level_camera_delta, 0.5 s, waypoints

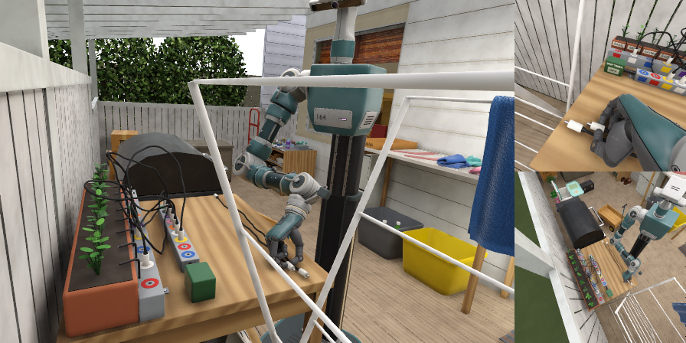R 104 421 700, 20 89 -40, -90 1 -44, 2, tips 19 33 106, 19 56 109, 6 43 66, -10 41 58, -21 40 53. Base. Camera 421, 2 25 97, 100 -6 0

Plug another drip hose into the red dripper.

R493457497505494508499t500514493i503485490m500501497r499501498l500501498 B500500500
